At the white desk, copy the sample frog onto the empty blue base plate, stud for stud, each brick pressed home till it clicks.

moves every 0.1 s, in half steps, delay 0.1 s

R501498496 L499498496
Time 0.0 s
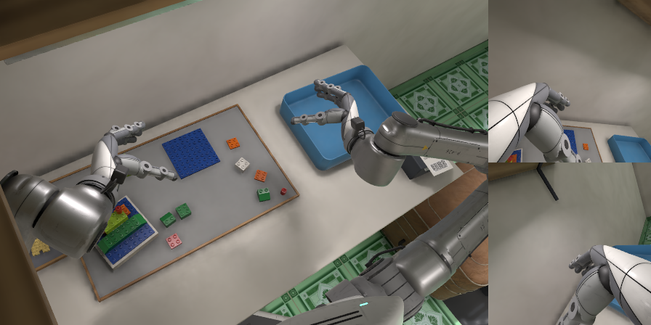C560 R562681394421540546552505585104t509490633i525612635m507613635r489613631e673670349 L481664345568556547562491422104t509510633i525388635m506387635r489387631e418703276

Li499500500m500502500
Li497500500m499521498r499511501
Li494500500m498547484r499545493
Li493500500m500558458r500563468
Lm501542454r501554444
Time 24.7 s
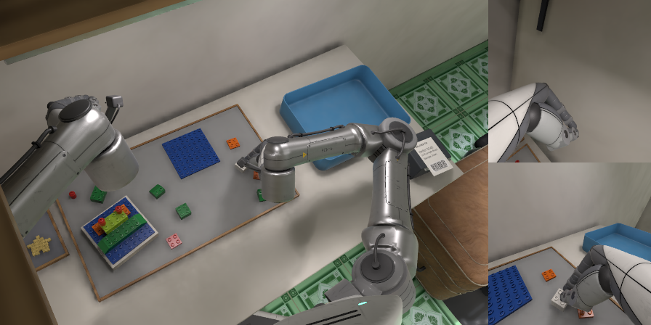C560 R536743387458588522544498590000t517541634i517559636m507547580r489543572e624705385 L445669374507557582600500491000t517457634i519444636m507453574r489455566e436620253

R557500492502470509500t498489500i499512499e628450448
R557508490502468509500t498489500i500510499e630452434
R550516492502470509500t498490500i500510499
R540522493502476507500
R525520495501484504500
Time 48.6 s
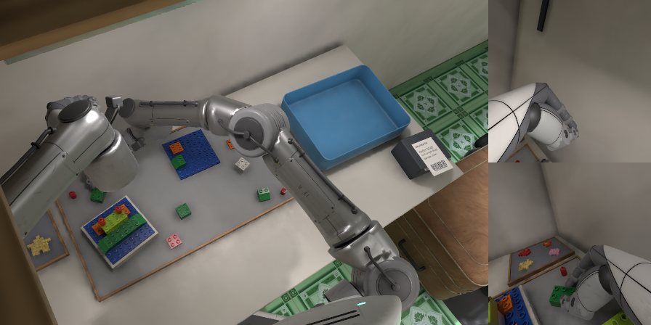C560 R436751365484571431403500524005t516535633i517566634m507547572r489545563e534668364 L444669374507557582600500491000t517457633i519444636m507453574r489455566e436621253

R550442521500518500500t500505499i500495499m500501497r500501498
R575448535500526500500t500506498i500494498
R588460541500532500500t500508498i501492497r500501499
R592474542500534500500t501510497i502490496
R591484539500536500500t501512496i502488496 Li500502499
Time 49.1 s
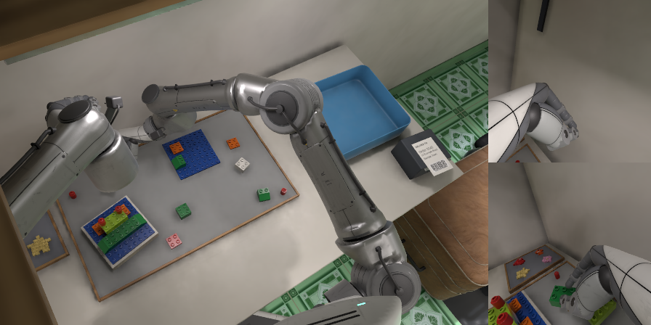C560 R449740372471571435409500541006t516535633i517566634m507548568r489546561e549652370 L445669373508557582600500491000t517457633i519444636m507453574r489455566e436621253

R587490538498536499500t501514495i502486495
R585492536498536499500t501517494i502484494
R583496537500534500500t501516495
R585502538500534500500t501516495
R587508538500534500500t501513496i502487496r500501499
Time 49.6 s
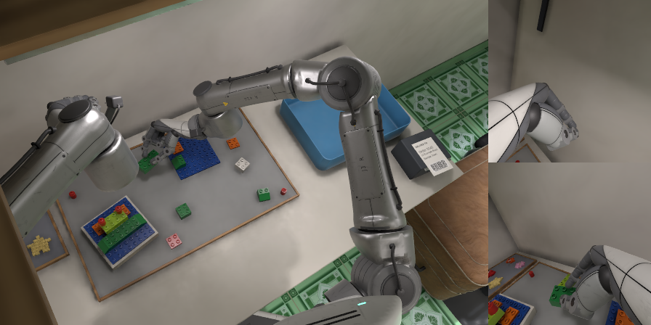C560 R471737383451570448427500569005t516535633i517565634m507548568r489546561e577646378 L445669374507557582600500491000t517457633i519444635m507453574r489455566e436621253

R589512537498536499500t500507498i501493498m500501499
R585516536498532499500t500504499i501495499
R576520533500526500500t500504499 Li501503499
R557522525500518500500t500504498i501495498
R539522516500512500500t500505498
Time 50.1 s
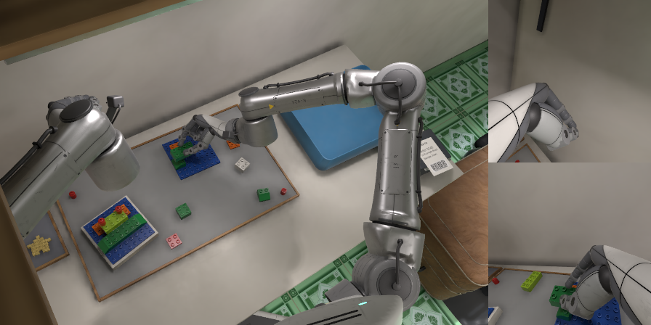C560 R492741393438570465450500587006t516535633i517565635m507549567r489547560e607657384 L445669374507557582600500491000t517457633i519444635m507453574r489455566e436621253

R519512508t500505499 Li500503499
Rt500505499
Rt500505499
R499498496t500505499
Rt500505499
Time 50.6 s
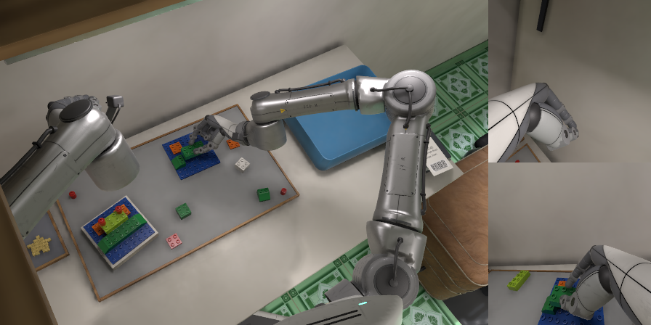C560 R498744396437570468455500589006t516535633i517565634m507549567r489547560e613662385 L445669374507557582600500491000t517457633i519444635m507453574r489455566e436621253

R501502496499500496500t500505499
R501504498498500493500t500505499
R499502498497498491500t500505499
R501504498497498491500t500505499
R501508498t500506498i501494498
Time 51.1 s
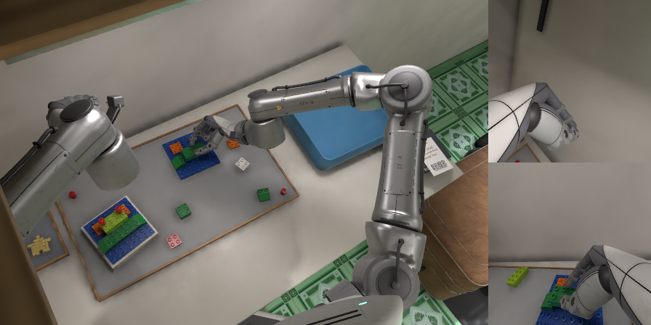C560 R498745396440573466455504589006t516535634i517565634m507549567r489547560e609658384 L445669374507557582600500491000t517457633i519444635m507453574r489455566e436621253

R501516498t500505498i500495499
R502522499t500505498
R502520499t500505499
R499514498t500505499
R497508495t500505499e488508505
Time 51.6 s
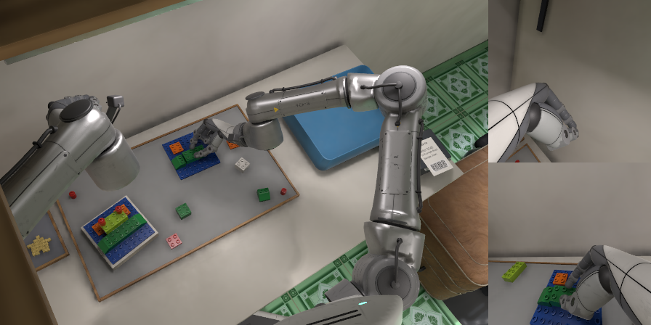C560 R498750396442573465455506589006t516535633i517565635m507549567r489547560e607659385 L445669374507557582600500491000t517457633i519444635m507453574r489455566e436621253

R495502494t500505498
R495502494t500506498i501494498
R499502496t500505498i501495498
R502500494t500507498i501493498
R505500497t500509498i501491497
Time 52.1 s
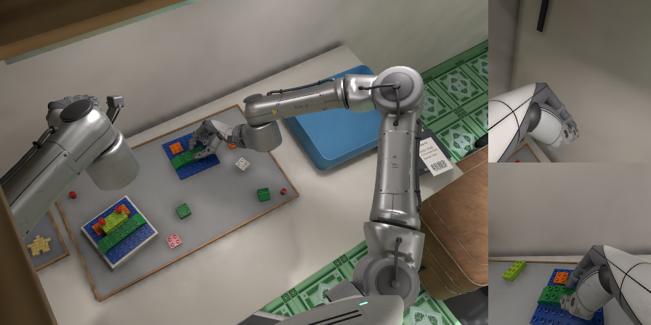C560 R497751395441573466455505589006t516535633i517566634m507549567r489547560e606660385 L445669374507557582600500491000t517457633i519444635m507453574r489455566e436620253

R504500499t501511497i502488496
R504502501t501513496i502486495
R501502502t501515495i503484494
R498502501t501516494i503483494
R496502501t501517494
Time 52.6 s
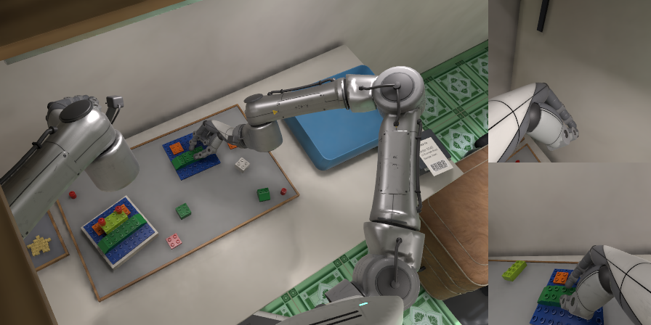C560 R498751396441573465454506589006t516535633i517565634m507549567r489547560e607660385 L445669373507557582600500491000t517457633i519444635m507453574r489455566e436620253

R498506499t501517494i502484494
R501510496t501517494
R501516496t501517494
R501522496t501517494 Li500504499
R501526496t501517494
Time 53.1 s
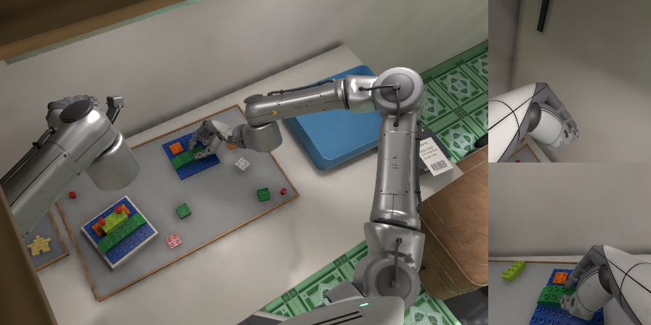C560 R497751396441573466455505589006t516535633i518565634m507549567r489547560e607662386 L445669373507557582600500491000t517457633i519444635m507453574r489455566e436620253

R501530496t501517495
R501532496t501517494
R501536496t501517494 Li501503499
Rt501517494
R501536496t501517494
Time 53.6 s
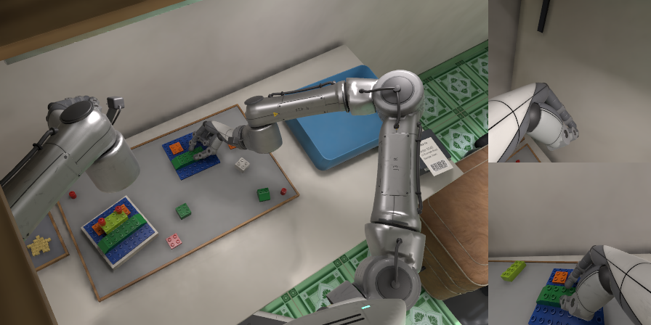C560 R497752396440573466455504589006t516534633i518564634m507549567r489547560e607664386 L445668373507557582600500491000t517457633i519444635m507453574r489455566e436620253

Rt501518495
Rt501518495
R501534496t501517495m500500501
R501518496501500498500t500510497i500492497m500499503r500498503
R501502496500500500500t499497500i499506501m500496506r500498505
R501496496t498488501i498515501m500499508r500497508
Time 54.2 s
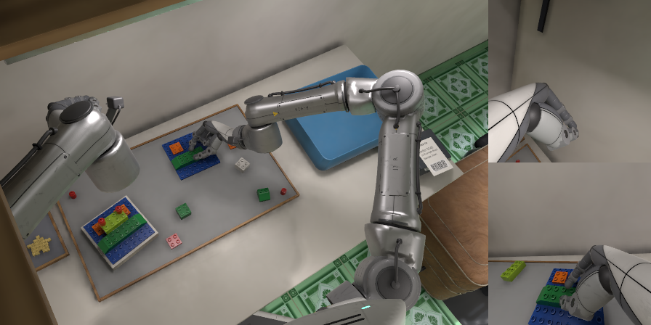C560 R497752396440573466455505589006t516534633i518564634m507549568r489547560e607663386 L445669373507557582600500491000t517457633i519444636m507453574r489455566e436621253

R501492498t497486501i498517501m500500506r500499506
R507474498502502501500t497485501i499513501m500500503r500499506
R515456498502506501500t499493500i500504500m500500502
R529452492502516501500t500499500m500500504
R540458485500528500500t500502500i500499500r500500501e555498489
